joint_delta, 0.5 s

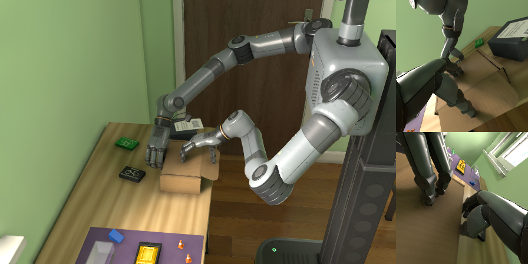R joints 67 31 -81 66 109 -37 -49, 635 13 55, 5 7 -100, 20 98 8, 28, tips 17 25 123, 26 69 125, 6 69 125, -15 69 121. L joints 40 39 -82 114 -4 -80 95, 492 7 85, 19 0 -98, -98 -1 -19, 93, tips 16 9 123, 28 -100 125, 6 -102 124, -17 -101 121. Torso joints 720. Base. Camera 377 1159 995, 8 -82 -57, -100 -10 0

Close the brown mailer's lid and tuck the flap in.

R498491506484505493489501t500500500i500500500m500500500r500500500 L462479429423266511608474t501483503i500509502m500506500r500500500 B500500500
